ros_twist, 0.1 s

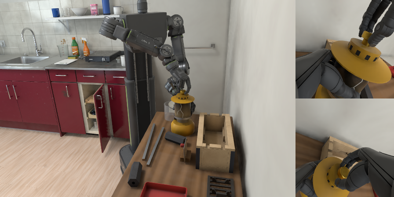R 589 3 220, -2 -1 -100, 89 45 -2, 29, tips 14 19 104, 21 60 105, 6 62 105, -8 35 48, -18 34 44. L 588 6 121, 67 -57 -47, -65 -76 -1, 74, tips 13 4 104, 18 -83 105, 4 -83 105, -10 -81 102, -24 -79 90. Base. Camera 1563 -506 624, -88 30 -37, 34 94 -5

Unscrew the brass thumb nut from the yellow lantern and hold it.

right_twist: {linear: {x: 0.002, y: 0.011, z: -0.002}, angular: {x: 0.00, y: -0.03, z: -2.09}}
right_gripper: {position: 0.028}
right_thumb: {thumb_x: 0.000, thumb_y: 0.000, thumb_z: 0.000}
right_index: {index_x: 0.000, index_y: 0.000, index_z: 0.000}
right_middle: {middle_x: 0.000, middle_y: 0.000, middle_z: 0.000}
right_ring: {ring_x: 0.000, ring_y: 0.000, ring_z: 0.000}
right_little: {little_x: 0.000, little_y: 0.000, little_z: 0.000}
left_twist: {linear: {x: 0.000, y: 0.000, z: 0.000}, angular: {x: 0.00, y: 0.00, z: 0.00}}
left_gripper: {position: 0.060}
left_thumb: {thumb_x: 0.000, thumb_y: 0.000, thumb_z: 0.000}
left_index: {index_x: 0.000, index_y: 0.000, index_z: 0.000}
left_middle: {middle_x: 0.000, middle_y: 0.000, middle_z: 0.000}
left_ring: {ring_x: 0.000, ring_y: 0.000, ring_z: 0.000}
left_little: {little_x: 0.000, little_y: 0.000, little_z: 0.000}
cmd_vel: {linear: {x: 0.000, y: 0.000}, angular: {z: 0.00}}
